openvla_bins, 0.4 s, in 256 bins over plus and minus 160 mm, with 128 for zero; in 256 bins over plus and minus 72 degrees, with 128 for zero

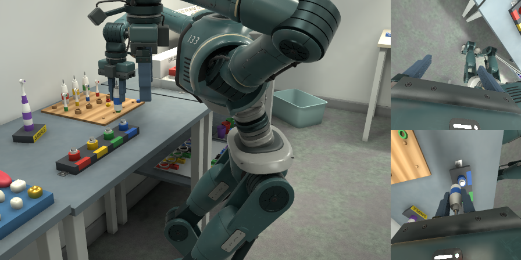R -254 -107 1346, -4 93 37, 91 19 -37, 26. L -95 -88 800, -1 92 40, -8 -40 91, 110. Base. Camera 1381, 1 -92 -40

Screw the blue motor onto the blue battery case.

137 146 127 128 124 126 50 128 128 128 128 128 128 255 128 128 128
